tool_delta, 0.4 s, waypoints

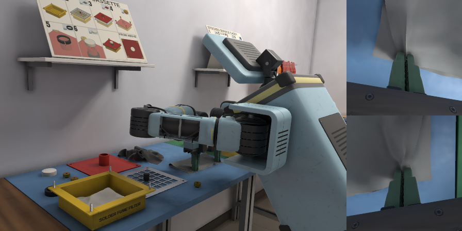R 224 395 1295, 1 100 1, 67 -1 74, 2. L 109 395 1162, 1 100 0, 66 0 75, 2. Base. Camera 410, 1 15 99, 100 -4 0

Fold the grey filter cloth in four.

R500503501500500500515 L500497501500500500515 B500500500
